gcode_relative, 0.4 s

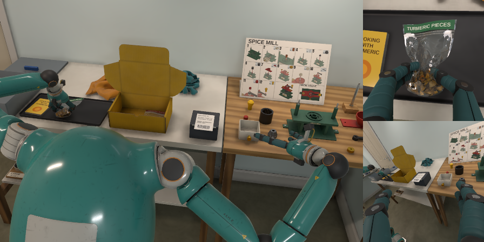R 282 -542 1026, 80 55 -26, 49 -83 -27, 126, tips 0 -75 146, 12 74 147, -12 74 147. L 583 358 824, 40 6 -92, -1 -100 -7, 25, tips 0 21 144, 12 -15 146, -12 -26 146. Base. Camera -647 -346 1702, 81 11 -57, 15 -99 3

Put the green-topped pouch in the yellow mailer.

T2 G91 G1 X-4.0 Y-26.1 Z46.5 A-0.2 B0.4 C0.5 S19.9
T2 M100 (thumb) 0.0 3.7 2.2
T2 M100 (index) 0.0 -2.6 1.9
T2 M100 (middle) 0.0 -2.1 0.8
